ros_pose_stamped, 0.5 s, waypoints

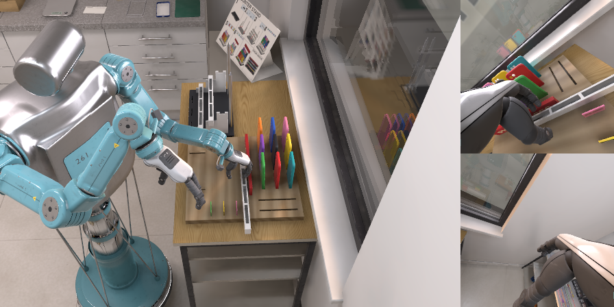R 538 -73 607, 0 0 -100, 100 0 0, 96, tips 15 -12 123, 21 106 124, 4 106 125. L 428 375 128, -7 -8 -99, -64 -76 11, 48, tips 15 -15 124, 22 -78 125, 4 -78 125. Base. Camera 989 -552 1466, -36 56 -75, 84 54 0
right_pose: {position: {x: 0.5384, y: -0.0730, z: 0.6065}, orientation: {x: -0.707, y: -0.707, z: -0.001, w: 0.000}}
right_gripper: {position: 0.0960}
right_thumb: {thumb_x: 0.0150, thumb_y: -0.0120, thumb_z: 0.1231}
right_index: {index_x: 0.0212, index_y: 0.1056, index_z: 0.1243}
right_middle: {middle_x: 0.0040, middle_y: 0.1063, middle_z: 0.1253}
left_pose: {position: {x: 0.4282, y: 0.3749, z: 0.1283}, orientation: {x: 0.937, y: -0.345, z: -0.020, w: 0.051}}
left_gripper: {position: 0.0476}
left_thumb: {thumb_x: 0.0151, thumb_y: -0.0154, thumb_z: 0.1242}
left_index: {index_x: 0.0216, index_y: -0.0780, index_z: 0.1253}
left_middle: {middle_x: 0.0036, middle_y: -0.0780, middle_z: 0.1252}
base: {forward: 0.0000, left: 0.0000, turn_left: 0.000}

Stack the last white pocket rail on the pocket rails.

left_pose: {position: {x: 0.4805, y: 0.3413, z: 0.0997}, orientation: {x: 0.883, y: -0.459, z: -0.048, w: 0.090}}
left_gripper: {position: 0.0478}
left_thumb: {thumb_x: 0.0149, thumb_y: -0.0157, thumb_z: 0.1244}
left_index: {index_x: 0.0218, index_y: -0.0784, index_z: 0.1252}
left_middle: {middle_x: 0.0046, middle_y: -0.0780, middle_z: 0.1252}
base: {forward: -0.0001, left: 0.0001, turn_left: 0.000}
